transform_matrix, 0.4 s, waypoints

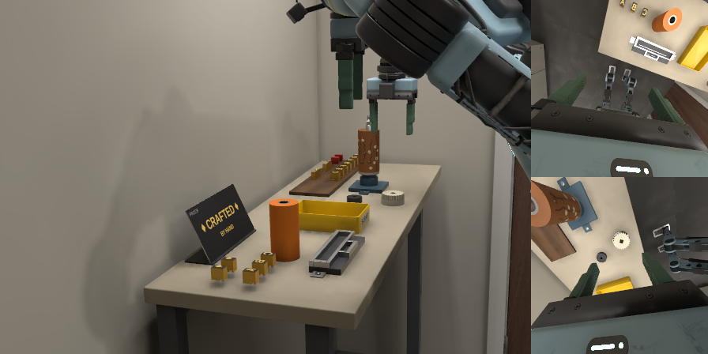R 397 -460 183, 0 0 -100, -97 26 0, 76. L 423 89 324, 0 0 -100, 0 -100 0, 110. Base. Camera 286 1145 443, 25 -94 -23, -97 -25 -4
right matrix: -0.258 -0.966 -0.001 0.397 -0.966 0.258 0.001 -0.460 -0.001 0.002 -1.000 0.183; gripper: 0.076
left matrix: 1.000 0.000 0.000 0.423 0.000 -1.000 0.000 0.089 0.000 0.000 -1.000 0.324; gripper: 0.110
base: 0.000 0.000 0.000

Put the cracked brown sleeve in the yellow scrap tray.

right matrix: -0.069 -0.998 0.001 0.435 -0.998 0.069 -0.005 -0.531 0.005 -0.001 -1.000 0.229
left matrix: 1.000 0.000 0.001 0.423 0.000 -1.000 0.000 0.089 0.001 0.000 -1.000 0.324
